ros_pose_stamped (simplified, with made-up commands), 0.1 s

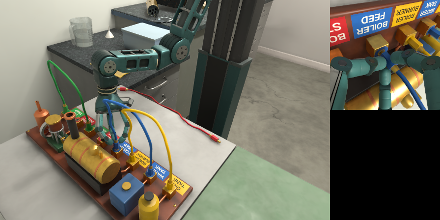R 541 27 73, 32 61 -73, 28 67 68, 13, tips 0 -7 145, 16 9 150, -16 9 150. Base. Camera 806 468 581, -59 -53 -61, -69 72 5
pose: {position: {x: 0.5407, y: 0.0273, z: 0.0734}, orientation: {x: 0.192, y: 0.910, z: 0.355, w: 0.099}}
gripper: {position: 0.0126}
thumb: {thumb_x: 0.0000, thumb_y: -0.0069, thumb_z: 0.1450}
index: {index_x: 0.0161, index_y: 0.0093, index_z: 0.1502}
middle: {middle_x: -0.0158, middle_y: 0.0092, middle_z: 0.1500}
base: {forward: 0.0000, left: 0.0000, turn_left: 0.000}

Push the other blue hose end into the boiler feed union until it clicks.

pose: {position: {x: 0.5412, y: 0.0285, z: 0.0786}, orientation: {x: 0.198, y: 0.925, z: 0.314, w: 0.081}}
gripper: {position: 0.0306}
thumb: {thumb_x: 0.0000, thumb_y: -0.0219, thumb_z: 0.1510}
index: {index_x: 0.0218, index_y: 0.0126, index_z: 0.1523}
middle: {middle_x: -0.0227, middle_y: 0.0125, middle_z: 0.1522}
